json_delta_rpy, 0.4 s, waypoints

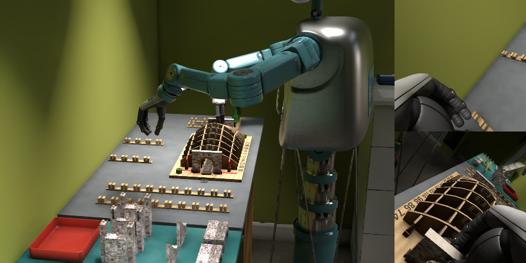R 450 -192 78, -5 3 -100, -18 98 4, 6, tips 15 34 124, 24 55 126, 7 55 125. L 499 381 202, 0 0 -100, -100 0 0, 14, tips 15 -32 124, 24 -62 125, 7 -61 126. Base. Camera -295 2091 817, 33 -89 -31, -94 -35 0

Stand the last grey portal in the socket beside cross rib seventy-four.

{"right": {"position": {"x": 0.0, "y": -0.1, "z": -1.2}, "grip": 0.22, "thumb": {"thumb_x": -0.1, "thumb_y": -8.2, "thumb_z": 0.1}, "index": {"index_x": -0.8, "index_y": 10.9, "index_z": 0.1}, "middle": {"middle_x": 0.1, "middle_y": 10.2, "middle_z": 0.1}}, "left": {"position": {"x": 0.6, "y": 0.5, "z": 0.3}, "thumb": {"thumb_x": 0.0, "thumb_y": -0.1, "thumb_z": 0.0}, "index": {"index_x": 0.0, "index_y": -0.1, "index_z": 0.0}, "middle": {"middle_x": 0.0, "middle_y": -0.1, "middle_z": 0.0}}, "base": {"forward": 0.0, "left": -0.2, "turn_left": 0.0}}
